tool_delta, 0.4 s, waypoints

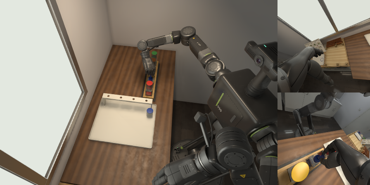R 89 993 943, 2 100 1, 44 0 -90, 1, tips 14 36 124, 16 61 125, 6 45 63, -10 43 56, -22 42 51. L 104 594 140, 0 100 0, 96 0 28, 96, tips 15 12 123, 21 -106 124, 4 -106 125, -13 -107 122, -28 -104 102. Base. Camera 1154, 0 79 61, 100 0 0

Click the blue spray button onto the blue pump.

R500500504500500500499t503523490i504477490r500500500l500500500 L500500500 B500500500
